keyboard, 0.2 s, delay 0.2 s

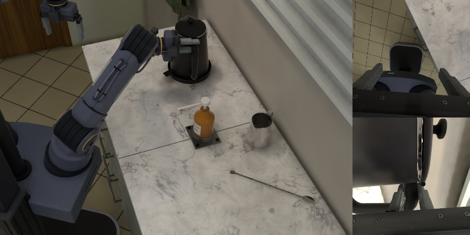R 72 1063 1296, 98 12 17, 11 -99 8, 24. L -383 955 1228, 0 100 0, 97 0 -25, 110. Camera 2157, 0 75 66, 100 0 0

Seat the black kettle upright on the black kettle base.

R> z32
